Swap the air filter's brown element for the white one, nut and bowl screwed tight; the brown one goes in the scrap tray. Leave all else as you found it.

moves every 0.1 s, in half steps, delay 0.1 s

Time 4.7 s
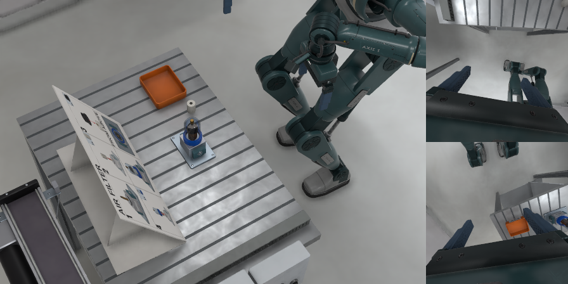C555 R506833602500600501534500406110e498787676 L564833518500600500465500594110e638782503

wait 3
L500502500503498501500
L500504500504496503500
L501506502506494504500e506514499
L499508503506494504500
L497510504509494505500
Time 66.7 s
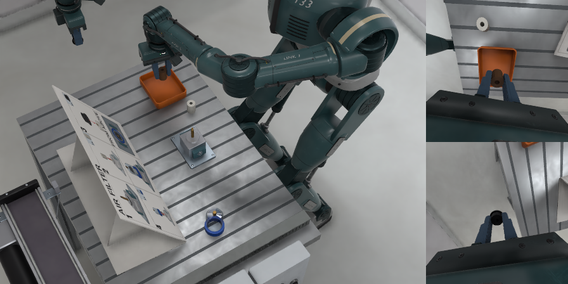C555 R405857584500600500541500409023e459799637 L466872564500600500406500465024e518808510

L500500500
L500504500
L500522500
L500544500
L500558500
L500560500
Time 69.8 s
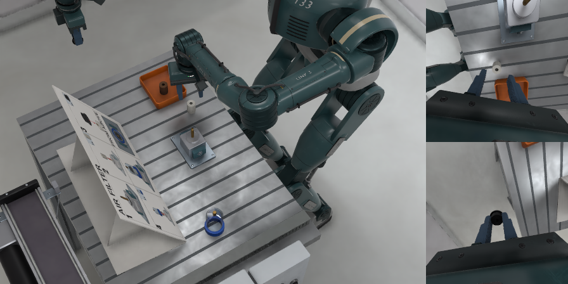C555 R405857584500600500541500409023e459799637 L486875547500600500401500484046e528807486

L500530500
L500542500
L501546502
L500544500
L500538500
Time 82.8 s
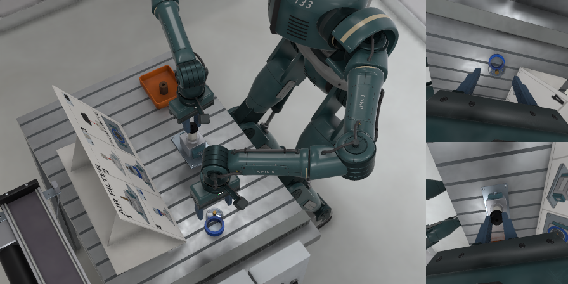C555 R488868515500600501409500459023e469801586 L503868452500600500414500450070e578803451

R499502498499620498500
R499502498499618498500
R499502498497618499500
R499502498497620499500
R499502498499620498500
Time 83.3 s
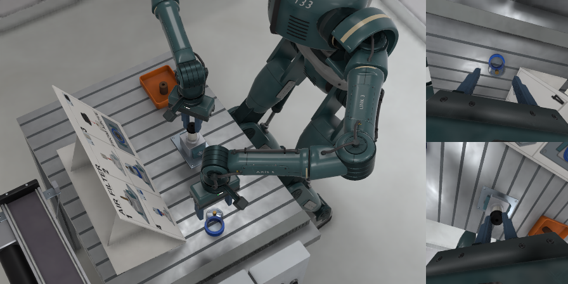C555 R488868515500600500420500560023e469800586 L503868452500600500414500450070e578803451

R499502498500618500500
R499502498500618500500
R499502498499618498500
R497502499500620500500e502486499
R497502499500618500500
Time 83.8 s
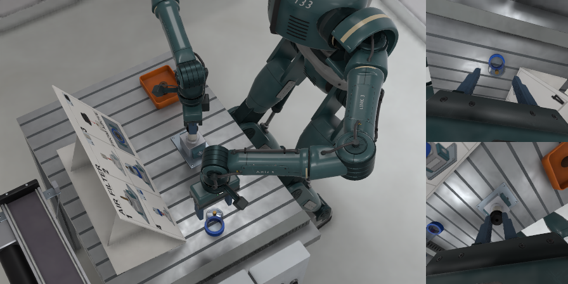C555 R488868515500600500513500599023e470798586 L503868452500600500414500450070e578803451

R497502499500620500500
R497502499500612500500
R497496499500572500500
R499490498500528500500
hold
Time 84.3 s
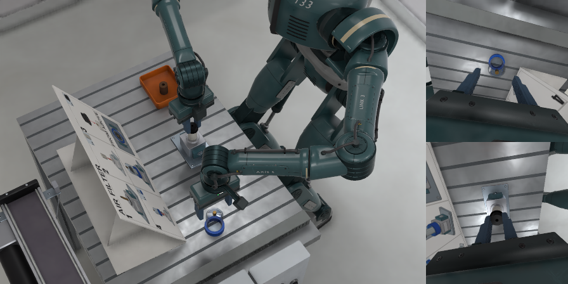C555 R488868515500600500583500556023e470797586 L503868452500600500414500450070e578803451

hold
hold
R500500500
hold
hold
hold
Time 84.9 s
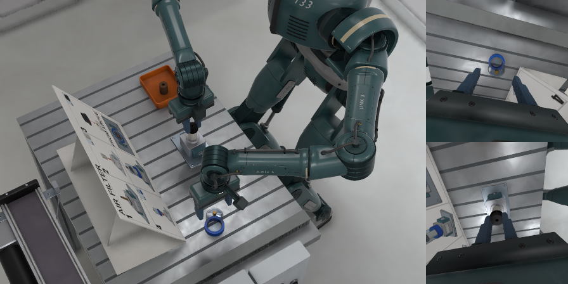C555 R488868515500600500583500555023e470797586 L503868452500600500414500450070e578803451

R500500500500500500510
R500500500500500500508
hold
hold
R501498502500482500500
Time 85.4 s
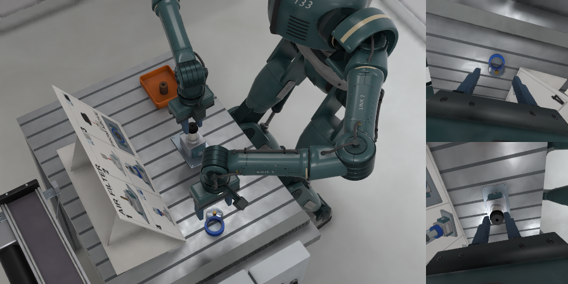C555 R488868515500600500583500555031e470797586 L503868452500600500414500450070e578803451

R500494500500436500500
R497492499500394500500
R499496498500378500500
R500500500500376500500
R500502500498374501500
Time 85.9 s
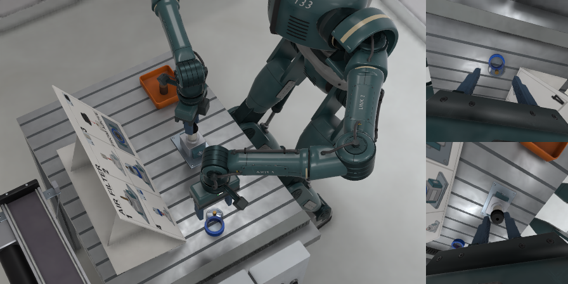C555 R488867515500600500514499599031e470798586 L503868452500600500414500450070e578803451

R498500501498374501500
R501502502500376500500
R501502502501374502500
R502502499500374500500
R500500500500376500500
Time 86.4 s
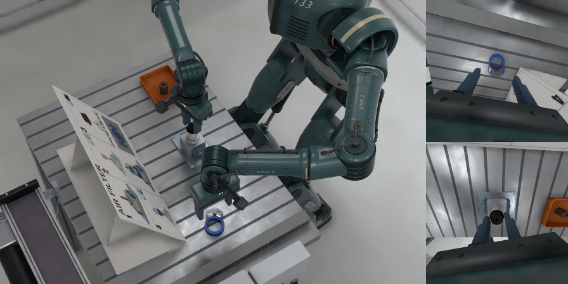C555 R488867515500600500417500555031e469800587 L503868452500600500414500450070e578803451

R500500500500376500500
R500502500498376501500
R500502500500374500500
R500502500500374500500
R500500500500376500500
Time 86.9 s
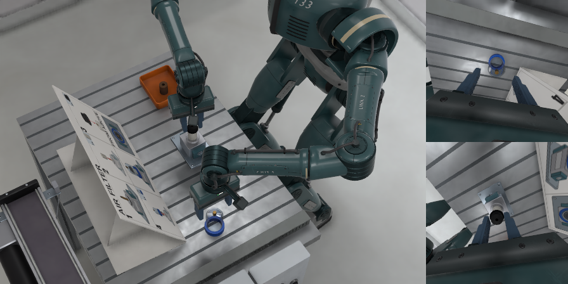C555 R488867515500600500414500449031e469801587 L503868452500600500414500450070e578803451

R500500500498376501500
R500500500498374501500
R500502500500374500500
R500502500501374502500
R500502500501376502500
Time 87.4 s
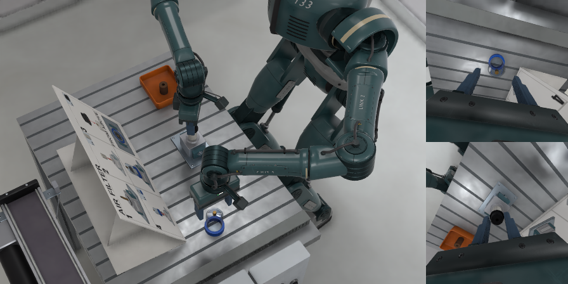C555 R488867515500600500508500400031e469803587 L503868452500600500414500450070e578803451

R501502502500376500500
R500502500500394500481
R500500500500438500500
hold
hold
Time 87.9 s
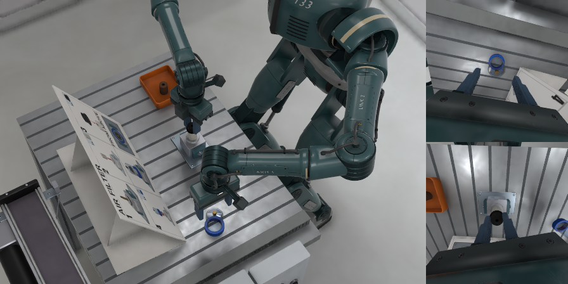C555 R488868515500600500572500431024e469803587 L503868452500600500414500450070e578803451

R500500500500520500500
R500500500500566500500
R500500500500606500500e502490499 Le500498500
R500500500500622500500
R500500500500624500500
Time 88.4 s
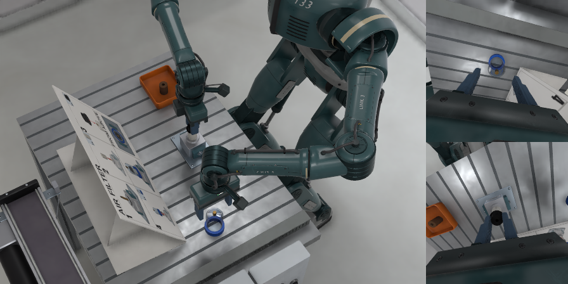C555 R488868515500600500517500401024e469802587 L503868452500600500414500450070e578803451

R500500500500624500500
R500500500499624498500
R500500500499626498500
R500500500499626498500
R500500500500624500500
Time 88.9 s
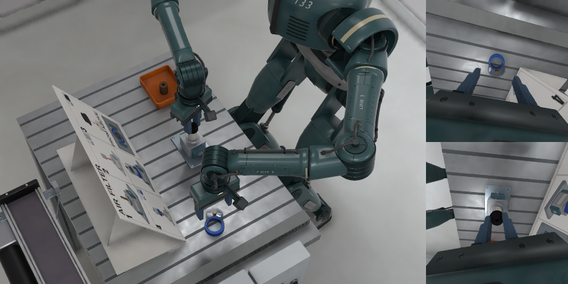C555 R488868515500600500419500442024e469802587 L503868452500600500414500450070e578803451

R500500500500624500500
R500500500500626500500
R500500500500626500500e502488499
R500500500499624498500
R500500500499624498500
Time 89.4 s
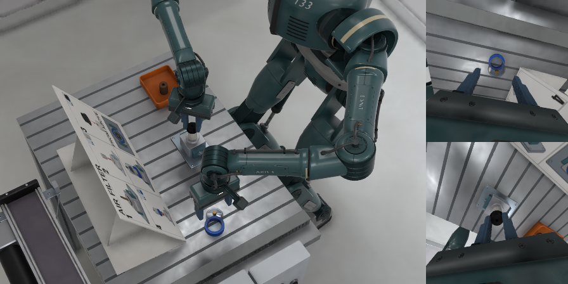C555 R488868515500600500412500548024e469800587 L503869452500600500414500450070e578804451

R500500500499624498500
R500500500501626497500
R500500500501626497500
R500500500500626500500
R500500500500626500500
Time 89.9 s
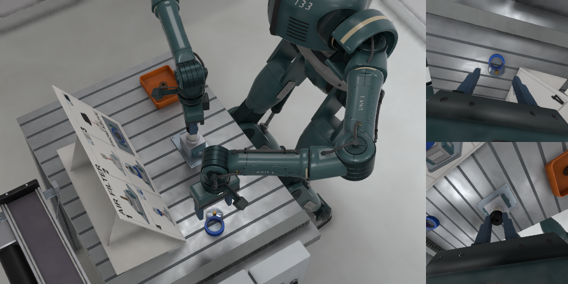C555 R488868515500600500504500600024e469799586 L503868452500600500414500450070e578803451

R500500500500626500500
R500500500500624500500
R500500500500606500510
R500500500500560500507
R500500500500520500500
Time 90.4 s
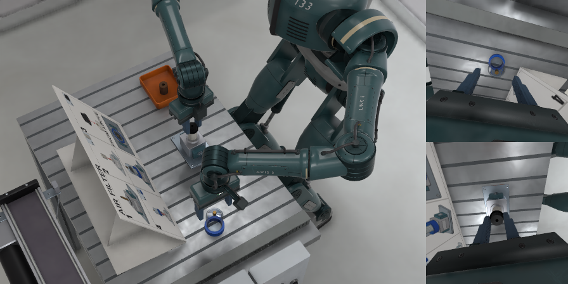C555 R488868515500600500583500556031e470797586 L503868452500600500414500450070e578804451

hold
R500500500500482500500
R500500500500436500500
R501500502500396500500
R501500502500378500500
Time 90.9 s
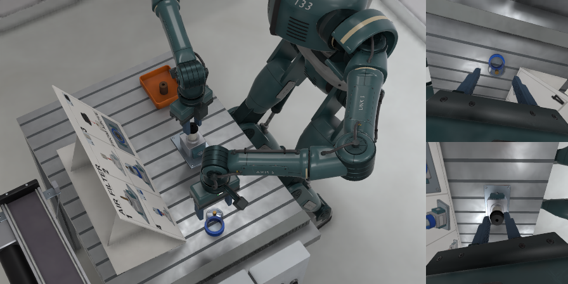C555 R488868515500600500555500583031e469798586 L503868452500600500414500450070e578804451

R500500500500374500500
R499500498500374500500
R498500501500374500500
R500500500500376500500
R500500500500376500500
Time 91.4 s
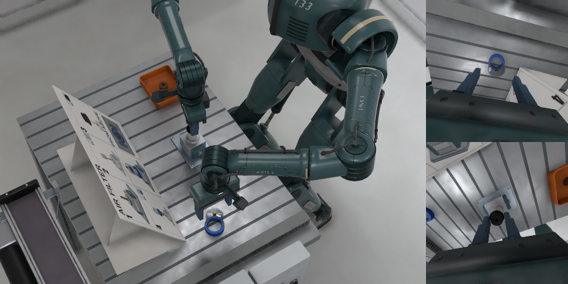C555 R488868515500600500449500586031e469800587 L503868452500600500414500450070e578803451

R500500500498376501500
R500500500498374501500
R500500500500374500500e500500500
R500500500501374502500
R500502500501374502500
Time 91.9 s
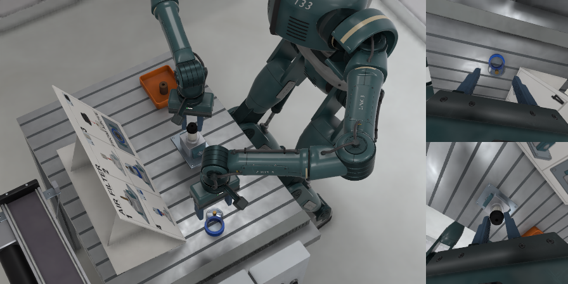C555 R488868515500600500400500491031e469801587 L503868452500600500414500450070e578803451

R500502500500376500500
R500500500500376500500
R500500500500376500500
R500500500500374500500
R499500498500374500500
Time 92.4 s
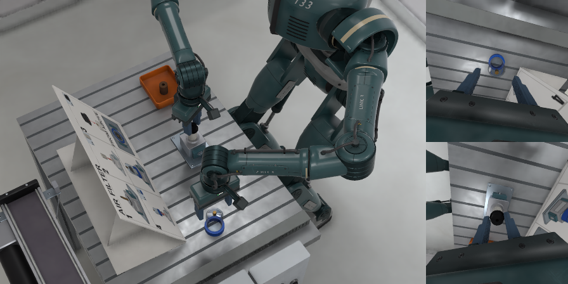C555 R488868515500600500464500407031e469802587 L503868452500600500414500450070e578803451

R500500500500376500500
R500500500500376500500
R500500500500374500500
R500500500500394500500
R500500500500438500500
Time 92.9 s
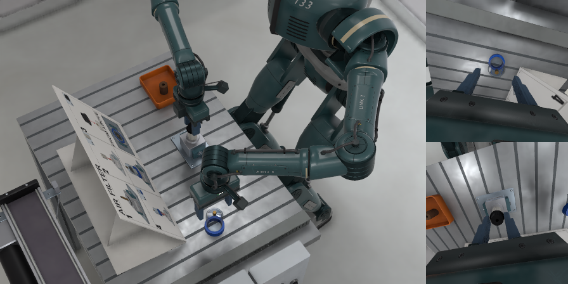C555 R488868515500600500565500424031e469803587 L503868452500600500414500450070e578803451

hold
hold
hold
R500500500500500500481
hold
hold
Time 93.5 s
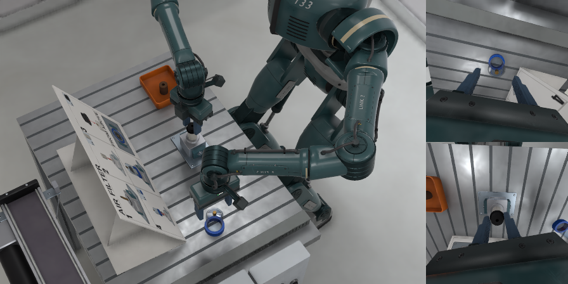C555 R488868515500600500572500430025e469803587 L503868452500600500414500450070e578803451

hold
R500500500500520500500
R500500500500566500500
R500500500500604500500e501488502
R500500500500620500500
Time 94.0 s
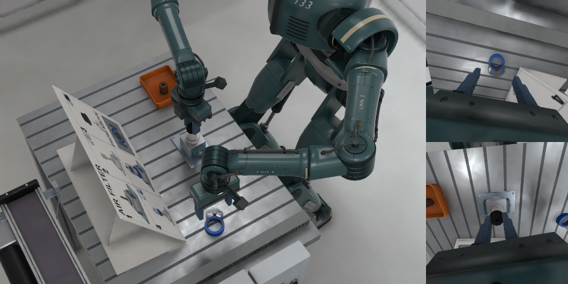C555 R488868515500600500548500412024e469803587 L503868452500600500414500450070e578803451

R500500500500624500500
R500500500500626500500
R500500500499626498500
R500500500499626498500
R500500500500624500500
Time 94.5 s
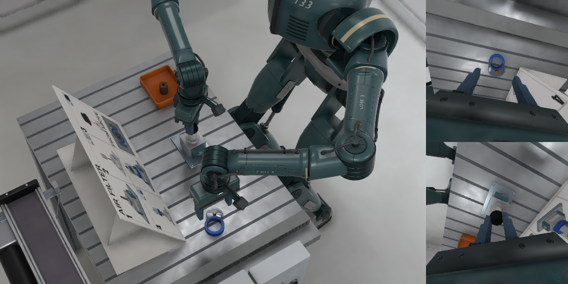C555 R488868515500600500442500418024e469802587 L503868452500600500414500450070e578803451

R500500500500624500500
R500500500500626500500
R500500500500626500500
R500500500500626500500
R500500500499624498500
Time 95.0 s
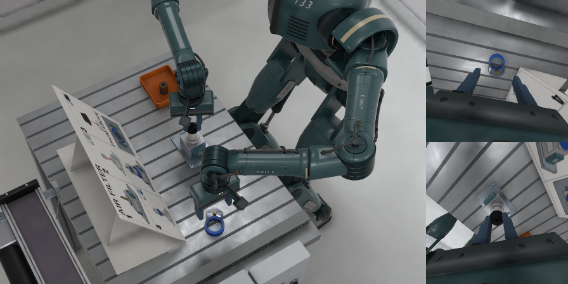C555 R488868515500600500401500516024e469801587 L503868452500600500414500450070e578803451

R500500500499624498500
R500500500499626498500
R500500500500626500500e502488499
R500500500500626500500
R500500500499624498500
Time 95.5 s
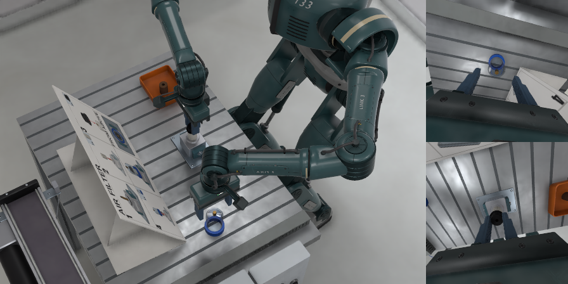C555 R488868515500600500471500596024e469799586 L503869452500600500414500450070e578803451

R500500500499624498500
R500500500499626498500
R500500500500626500500
R500500500500606500510
R500500500500560500507
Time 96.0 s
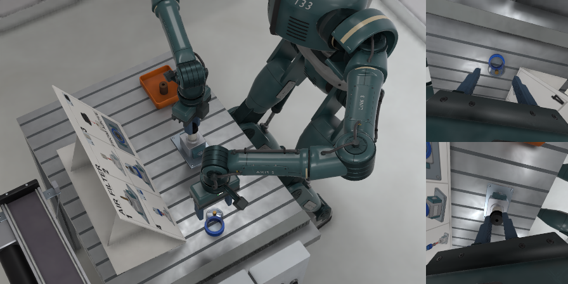C555 R488868515500600500573500568024e470798586 L503868452500600500414500450070e578803451

R500500500500520500500
hold
R498500501500482500500
R498500501500436500500
R501500502500394500500
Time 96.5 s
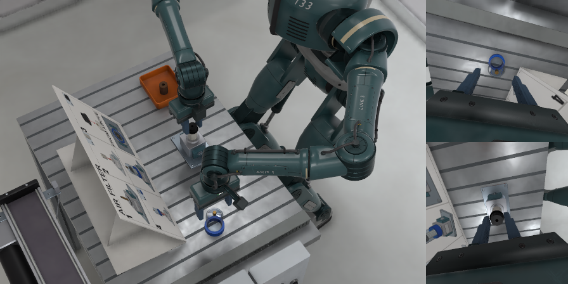C555 R488868515500600500578500563031e469798586 L503868452500600500414500450070e578803451

R500500500500376500500
R500500500500376500500
R500500500500376500500
R500500500500374500500
R500500500500374500500
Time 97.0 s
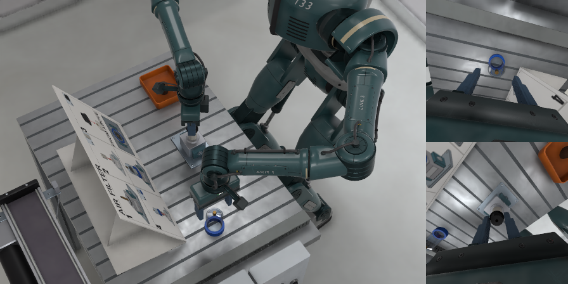C555 R488868515500600500480500598031e469800587 L503868452500600500414500450070e578803451

R500500500501374502500
R500500500499374503500
R502500499498374501500
R500500500500376500500
R500500500500376500500e500498500
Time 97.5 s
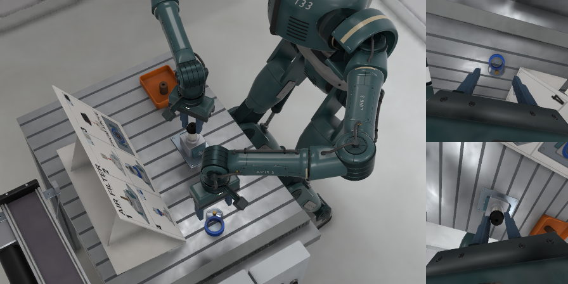C555 R488868515500600500403500524031e469802587 L503868452500600500414500450070e578803451

R500502500500376500500
R500502500500374500500
R500502500500374500500
R500498500500374500500
R500498500501376502500
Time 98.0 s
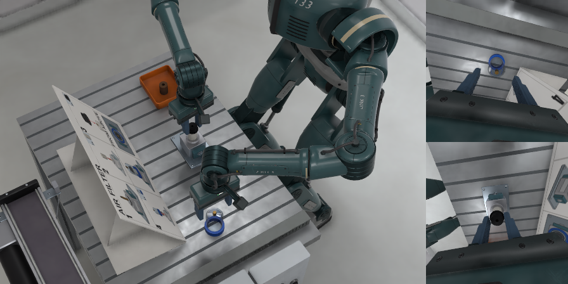C555 R488868515500600500436500424031e469802587 L503869452500600500414500450070e578803451

R500500500499376503500
R500500500500376500500
R500500500500374500500
R500500500500374500500
R500500500500392500484
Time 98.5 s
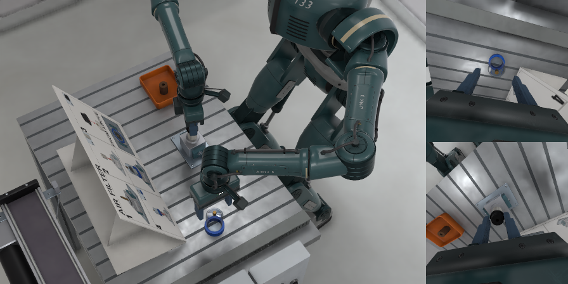C555 R488868515500600500541500409031e469803587 L503868452500600500414500450070e578803451

R500500500500440500500
hold
hold
R500500500500518500500
R500500500500564500500
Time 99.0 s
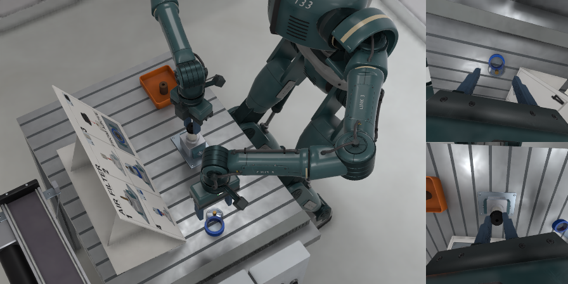C555 R488868515500600500571500429024e469803587 L503868452500600500414500450070e578803451

R500500500500604500500
R500500500502620499500
R500500500502624499500e502494499
R500500500500626500500
R500502500500624500500
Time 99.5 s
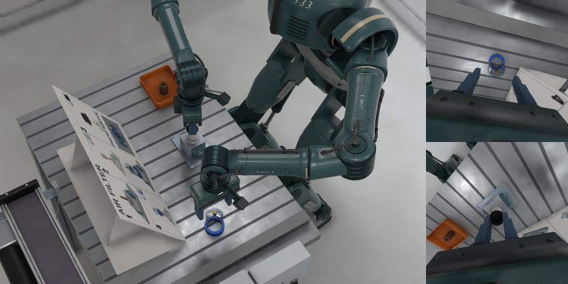C555 R488868515500600500484500401024e469802587 L503868452500600500414500450070e578803451

R500502500500624500500
R500502500500624500500
R500502500499624498500
R500502500499624498500e500492500 Le500502500
R500502500500624500500
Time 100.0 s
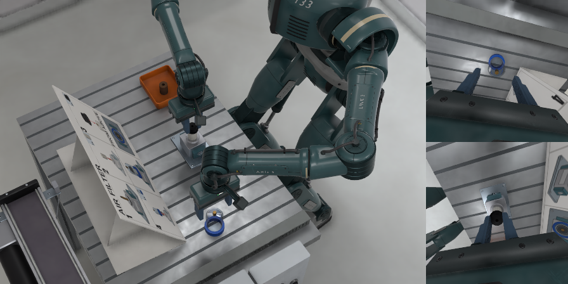C555 R488868515500600500405500470024e469802587 L503868452500600500414500450070e578803451

R500502500500624500500
R500502500500624500500
R500502500500626500500
R500502500499624498500
R500502500499624498500
